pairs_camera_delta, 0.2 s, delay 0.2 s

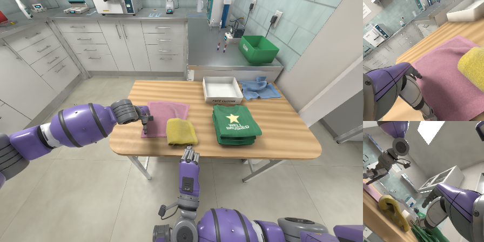R 35 124 458, 25 -41 87, -9 -91 -40, 17, tips 15 24 125, 16 70 125, 6 43 75, -10 40 66. L -177 7 624, 0 61 79, 1 79 -61, 70, tips 16 11 123, 15 -104 124, 6 -43 74, -10 -40 66. Base. Head 0 52. Camera 1309, 0 -62 -78

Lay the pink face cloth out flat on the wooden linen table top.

R: position x=+0 y=+0 z=+0 grip=-1 thumb thumb_x=+0 thumb_y=+0 thumb_z=+0 index index_x=+0 index_y=+0 index_z=+0 middle middle_x=-1 middle_y=+0 middle_z=+0 ring ring_x=+0 ring_y=+0 ring_z=+0 | L: position x=-19 y=-8 z=+9 rotation rx=+0.2 ry=+2.5 rz=+3.7 grip=-3 thumb thumb_x=-2 thumb_y=-2 thumb_z=+1 index index_x=+0 index_y=+0 index_z=+0 middle middle_x=+0 middle_y=+0 middle_z=+0 ring ring_x=+0 ring_y=+0 ring_z=+0 | base forward=+0 left=+0 turn_left=+0.0
